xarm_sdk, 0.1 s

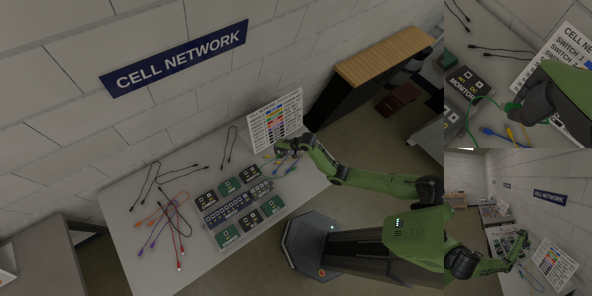R 630 -193 1072, -14 16 -98, 92 -35 -19, 2, tips 18 34 125, 16 59 126, 7 45 62, -10 43 55. Base. Camera 743 353 2116, 16 -39 -91, -91 -42 2
arm.set_servo_cartesian([629.9, -192.8, 1071.8, -168.8, -5.7, 68.0])
arm.set_gripper_position(21)
arm.move_thumb(17.5, 34.4, 124.7)
arm.move_index(16.2, 58.8, 125.6)
arm.move_middle(6.6, 44.8, 62.5)
arm.move_ring(-10.2, 43.4, 55.1)
base.move(0.0, 0.0, 0.0)

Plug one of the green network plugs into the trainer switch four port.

arm.set_servo_cartesian([614.1, -234.8, 1068.4, -171.5, 0.9, 73.2])
arm.set_gripper_position(0)
arm.move_thumb(18.5, 49.8, 119.6)
arm.move_index(18.1, 43.2, 119.6)
arm.move_middle(6.5, 44.9, 62.5)
